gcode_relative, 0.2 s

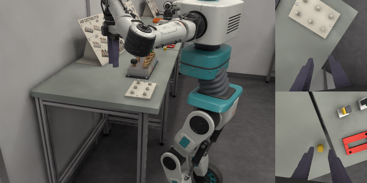R 512 -422 920, 0 0 -100, -13 -99 0, 38. L 299 401 1028, 0 0 -100, -89 46 0, 40. Base. Camera -396 1185 1390, 53 -73 -43, -81 -59 2

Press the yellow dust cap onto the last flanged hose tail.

T1 G91 G1 X0.1 Y0.2 Z-0.5
T2 G91 G1 X-0.4 Y0.5 Z0.1
